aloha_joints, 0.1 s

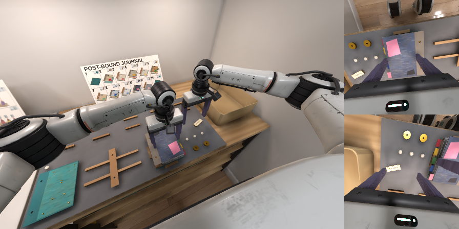R joints 78 52 -81 97 -98 90 -139, 479 -275 76, 0 0 -100, -7 100 0, 113. L joints 78 -5 -87 78 -102 92 -95, 409 -99 63, 0 0 -100, -5 100 0, 102. Torso joints 357. Base. Camera 145 -28 526, 64 -24 -73, -35 -94 0
[1.361, -0.081, -1.517, 1.366, -1.789, 1.597, -1.654, 0.80, 1.353, 0.904, -1.422, 1.700, -1.710, 1.566, -2.421, 0.88, 0.357, 0.000, 0.000, 0.000]

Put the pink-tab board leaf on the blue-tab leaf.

[1.344, -0.080, -1.532, 1.363, -1.802, 1.579, -1.655, 0.72, 1.353, 0.904, -1.422, 1.700, -1.710, 1.566, -2.421, 0.88, 0.357, 0.000, 0.000, 0.000]
